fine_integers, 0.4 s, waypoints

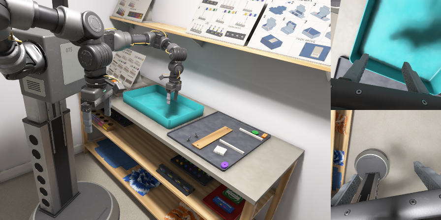R 421 -259 349, 0 0 -100, 13 -99 0, 110. L 418 459 148, 0 0 -100, 20 98 0, 69. Base. Camera 847 -800 733, -31 84 -44, 92 39 9
42074,-25893,34938,31338,2059,76,11000,41807,45940,14803,-3189,-31213,61,6894,0,0,0

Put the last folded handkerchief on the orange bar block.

42095,-25943,34845,31350,2061,54,11000,55598,40339,13434,-1742,-31355,-10,6894,-27,0,0
